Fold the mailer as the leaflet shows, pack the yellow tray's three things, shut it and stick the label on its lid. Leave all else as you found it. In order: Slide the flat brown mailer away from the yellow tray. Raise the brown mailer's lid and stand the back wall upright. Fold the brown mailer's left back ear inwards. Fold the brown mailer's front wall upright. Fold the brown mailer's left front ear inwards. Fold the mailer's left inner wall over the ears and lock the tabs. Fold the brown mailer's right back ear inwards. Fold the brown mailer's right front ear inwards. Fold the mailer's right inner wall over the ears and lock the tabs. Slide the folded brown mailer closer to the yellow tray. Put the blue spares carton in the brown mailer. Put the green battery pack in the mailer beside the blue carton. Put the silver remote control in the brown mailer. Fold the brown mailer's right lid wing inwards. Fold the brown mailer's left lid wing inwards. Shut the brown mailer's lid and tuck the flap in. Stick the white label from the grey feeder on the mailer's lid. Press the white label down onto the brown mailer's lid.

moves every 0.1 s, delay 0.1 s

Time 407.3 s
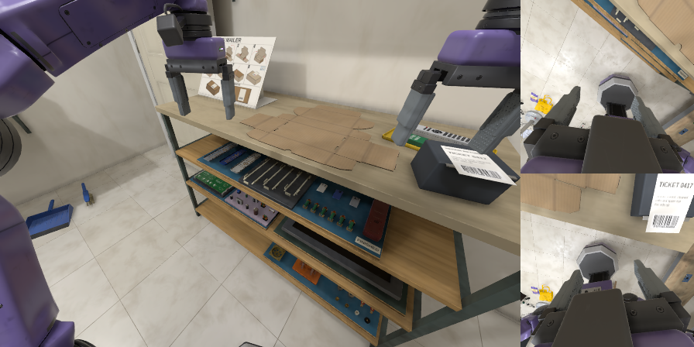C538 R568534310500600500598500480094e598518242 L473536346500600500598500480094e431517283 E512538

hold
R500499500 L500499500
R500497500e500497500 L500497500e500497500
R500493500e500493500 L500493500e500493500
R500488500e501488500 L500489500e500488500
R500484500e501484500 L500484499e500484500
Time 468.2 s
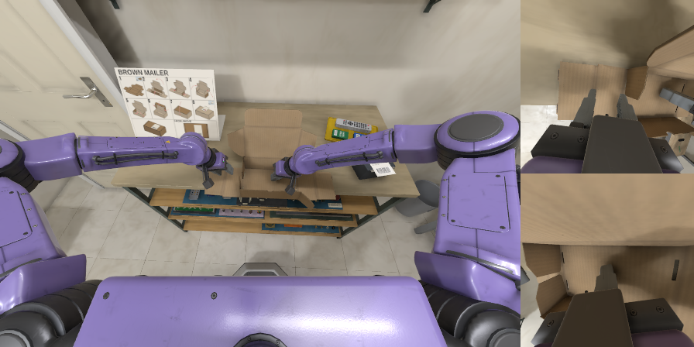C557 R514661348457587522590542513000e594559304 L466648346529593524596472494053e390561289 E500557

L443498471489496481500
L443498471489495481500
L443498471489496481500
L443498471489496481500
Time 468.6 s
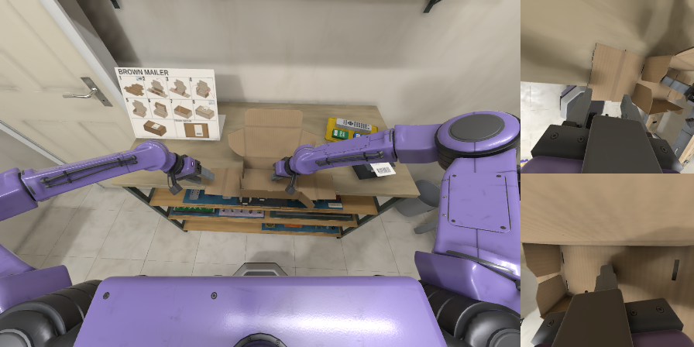C557 R515660348457588522590541513000e595559304 L448647336547587516588452503054e375568269 E500557

L452506476490497484500
L468520486493498488500
L484533496496499493500
L493541502498500496500
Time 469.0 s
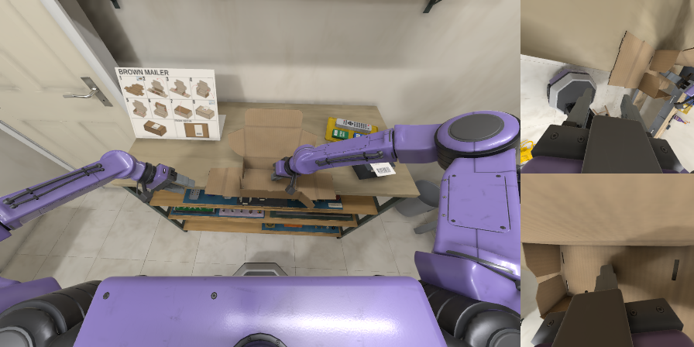C557 R515660348457588522590541513000e595559305 L434650329561579510578438511054e370574253 E500557

L498541504
L501539504500500499500
L504536503
L507534503
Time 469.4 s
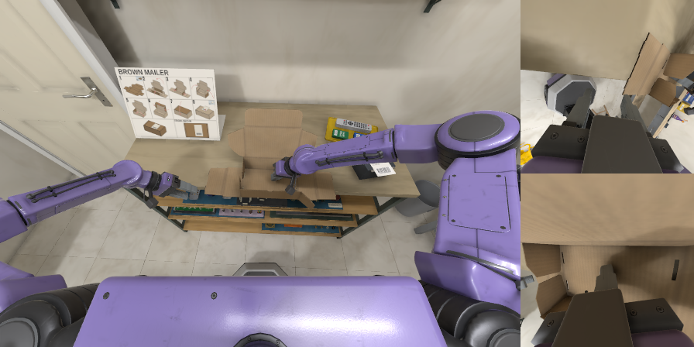C557 R515660348457588522590541513000e595559304 L433662329563577509576436511054e371575258 E500557

L512527502
L520518501
L522502501
L518483501e499497497
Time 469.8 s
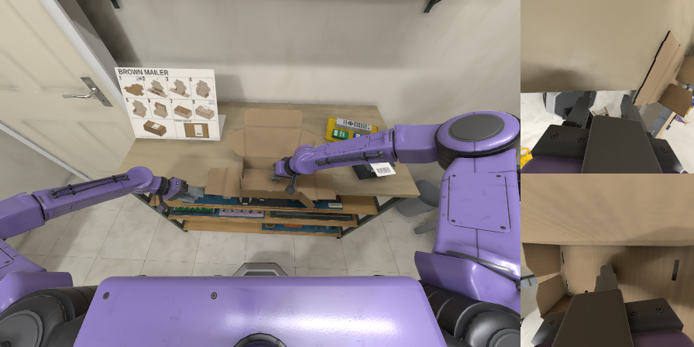C557 R515660348457588522590541513000e595559304 L437670329563577509576436511054e374576265 E500557

L513467501
L514457500
L521455502501502499500
L525455507502504499500
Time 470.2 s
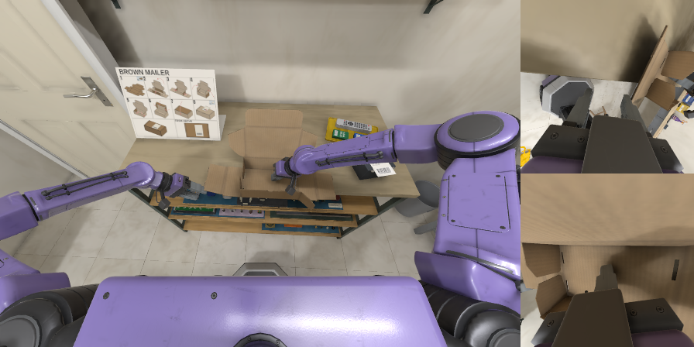C557 R515661348457588522590541513000e595559305 L443661329563577510576436511053e373575263 E500557

L530458512504508499500
L535461517506510499500
L540467520507511498500
L545474522506511497500
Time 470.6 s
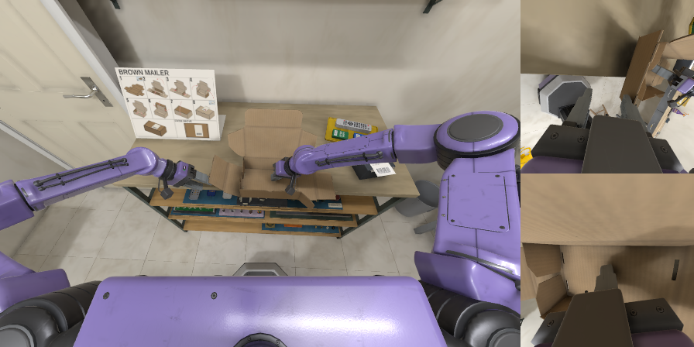C557 R515661348457588522590541513000e595559305 L453647333564576508576435501053e374571265 E500557

L548481522505509496500
L550489521503506495500
L549496517501502495500e523500534
L547501512e523501531
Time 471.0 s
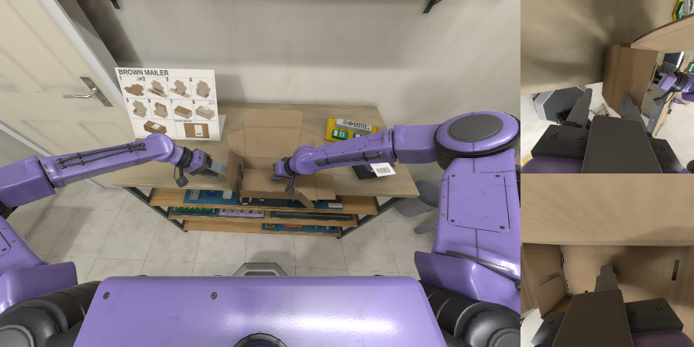C557 R515661348457587522590541513000e595559305 L468640339568573505573433490054e379568276 E500557

L544506508e522503528
L540510506
L532513506502499504500
L521512508504498510500
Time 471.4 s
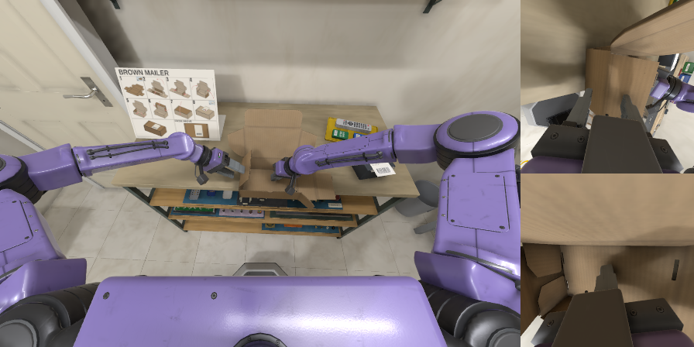C557 R515661348457587522590541513000e595560305 L482642342569572505572431491053e387569287 E500557

L512510509506497517500
L506508510507497521500
L503508510508496522500
L501509511510495522500
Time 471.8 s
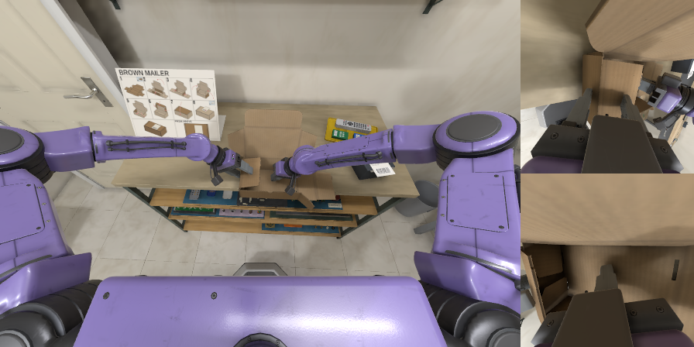C557 R515661348457587522590541513000e594559305 L487645344556582512583446489054e397560294 E500557

L500510511511495521500
L500511512512494520500e579445506
L500512512513494519500e595448499
L499512513514494519500e606456491
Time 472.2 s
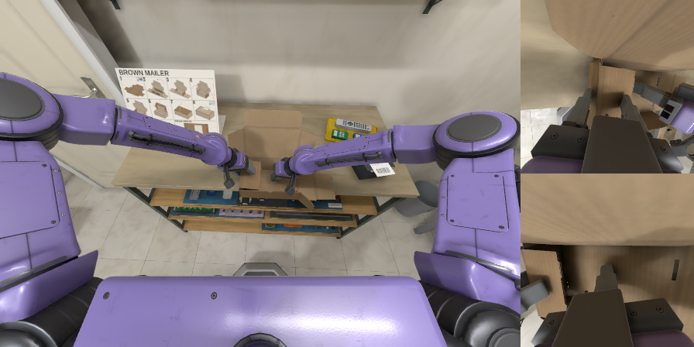C557 R515661348457587522590541513000e594559305 L488648347534591525594468489054e416542299 E500557

L497512512514493519500e597471488
L497514513515492518500e574491492
L496515513514492515500
L495514513514493512500
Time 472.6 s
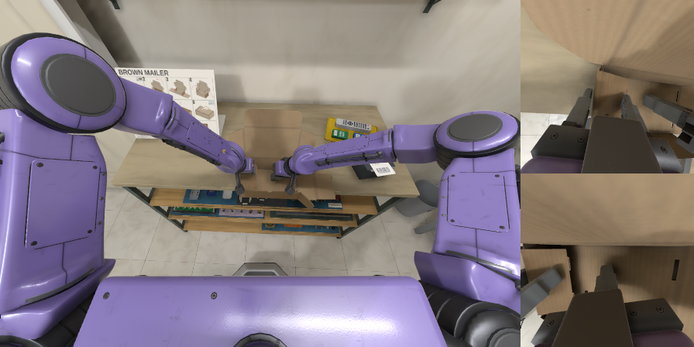C557 R514661348456587522590542513000e594559305 L487651350512590541599490492054e446530297 E500557

L495512511510495508500
L496508507506497505500
hold
hold
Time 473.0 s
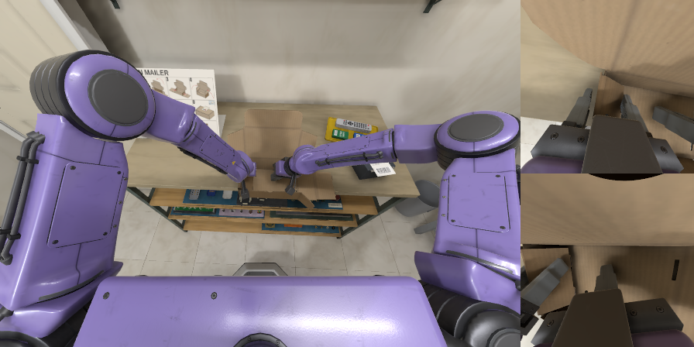C557 R514661348457587522590542513000e594559304 L487654352502586551600500497054e454534298 E500557

hold
L493506504501500500500
L489509506502500500500
L488509506502500500500
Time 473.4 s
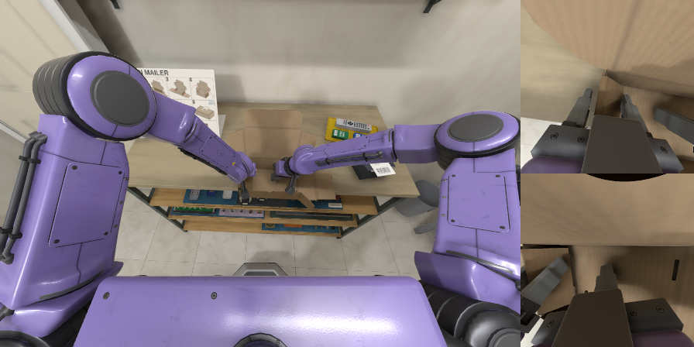C557 R514661348457587522590542513000e594559305 L486655353501586552600500497054e454534299 E500557

hold
hold
hold
hold
L499502502500500500493
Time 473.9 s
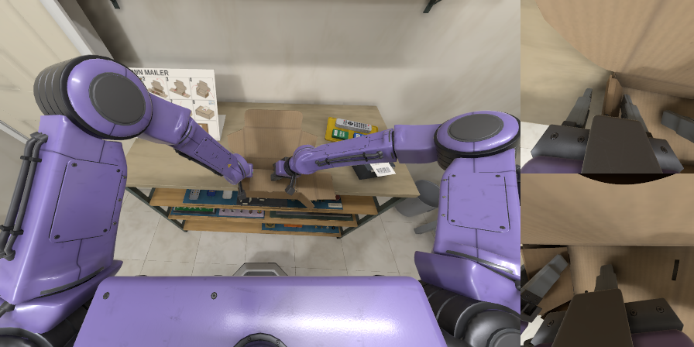C557 R514661348457587522590542513000e594559305 L483656353502585553600500497054e451536300 E500557

L499503502
L499504503500500500493
hold
L499502502500500500493
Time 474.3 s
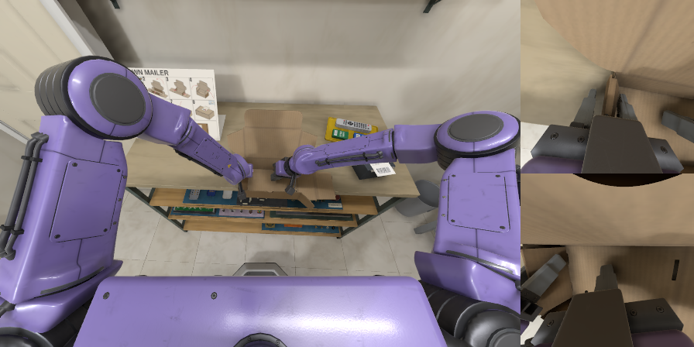C557 R514661348457587522590542513000e594559304 L483657354502585553600500497040e451537301 E500557

L499501502
L498500502500500501493
hold
L497499502500500501493
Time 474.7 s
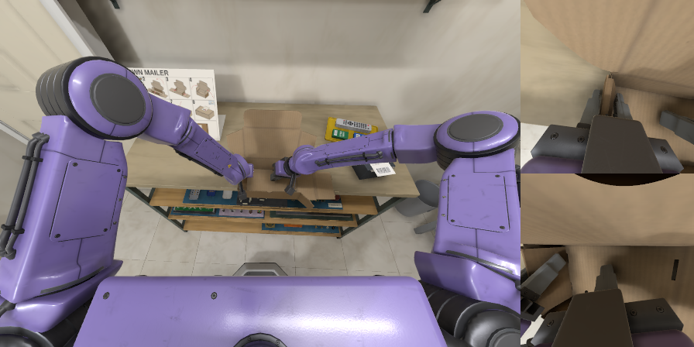C557 R514660348456587522590542513000e594559305 L484657354502585553600499497028e450537301 E500557

hold
L498498502500500501493
L498498502
L499498502500500501493
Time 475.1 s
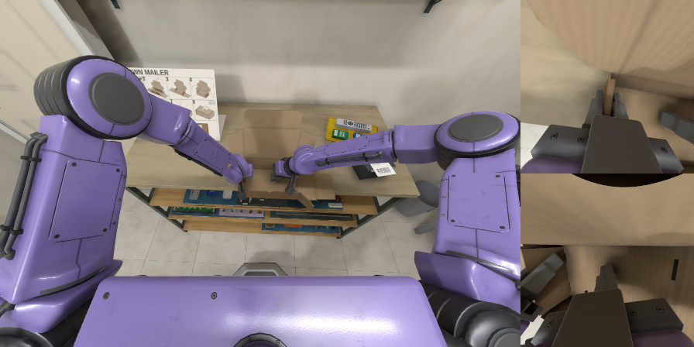C557 R514660348456587522590542513000e595559304 L484657353502585553600499497017e451536300 E500557

hold
L501499502500500500495
hold
L501499501500500500495
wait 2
R500502499 L501505501500500500508
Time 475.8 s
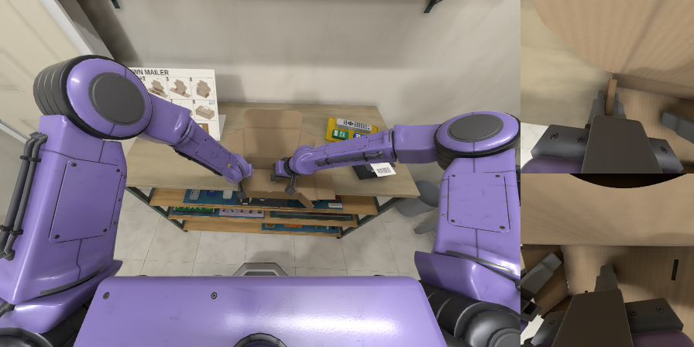C557 R514660348456587522590542512000e595559304 L483656354502585553600500497013e451536300 E500557

R500495499 L501510501
R500488499 L501514501
R503483499e511494493 L501517501499500500508
R520486502499500504500 L500518500
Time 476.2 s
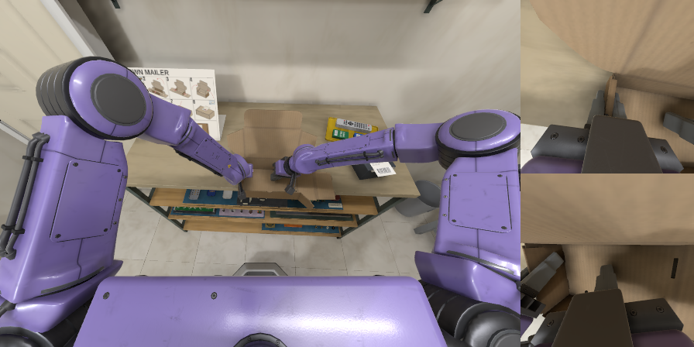C557 R514659347457588521590541512000e595558304 L484657354502584554600500497014e451537301 E500557

R539494502497500509500 L500516500
R555501503496499513500 L500515500
R561504503496499515500 L500514501501500500500
R563504503497499515500
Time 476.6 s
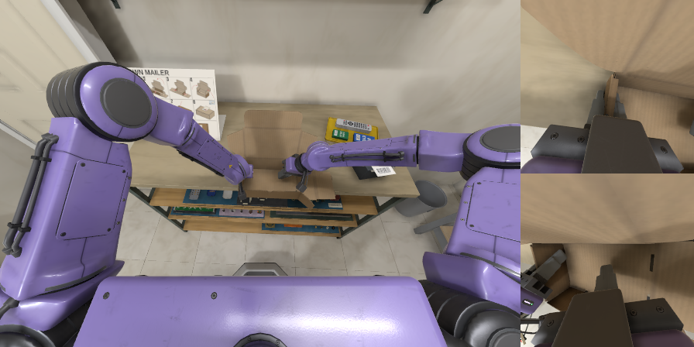C557 R524655348451585519587548512000e608563297 L484659354502586552600500497014e452539302 E500557

R562504505497500515500
R559503512497502515500
R556502521497505515500
R552501533497509515500
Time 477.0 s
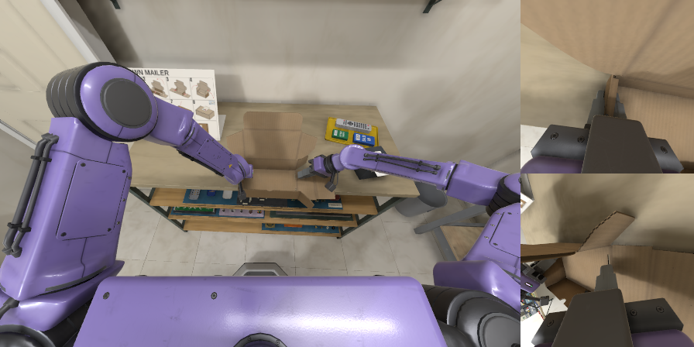C557 R544656349437576516577563509000e623575282 L483659354502586551600500497014e451539302 E500557

R547500542498512515500e501521495
R533500548499513512500e493519508
R518501552500513508500e487516516
R505502553500512505500
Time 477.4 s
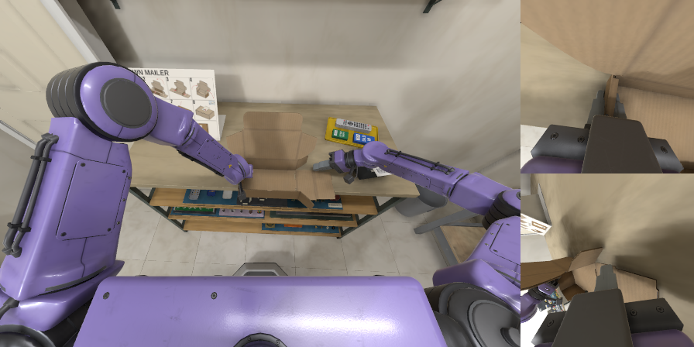C557 R560656361427565522566575499000e625581279 L483659354502586551600500497014e451539302 E500557

R495503552500511503500
R481503543498508501500
R468503532497504501500
R460502516496500501500
